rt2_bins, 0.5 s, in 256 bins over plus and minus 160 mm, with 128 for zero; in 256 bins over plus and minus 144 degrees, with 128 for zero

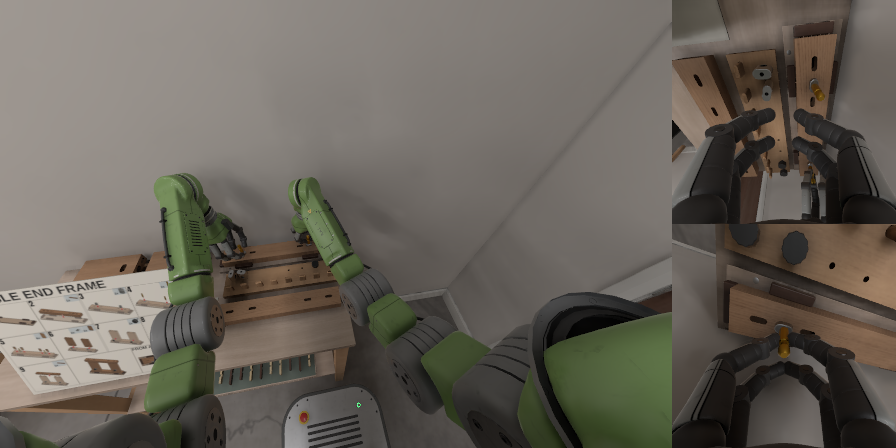R 633 6 940, 20 7 -98, -31 95 0, 5, tips 18 -10 146, 18 11 146, -18 5 143, -18 -5 143. L 566 227 997, -2 -21 -98, 99 -13 0, 19, tips 19 18 146, 18 -18 146, -18 -18 146, -18 18 146. Base. Camera 111 -12 1588, 65 -12 -75, -17 -98 0

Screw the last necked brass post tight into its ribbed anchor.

0 124 115 127 128 128 73 255 128 126 129 128 130 130 128 130 129 128 126 130 128 128 128 128 128 128 216 128 128 128 128 128 128 128 128 128 128 128 128 128 128 128
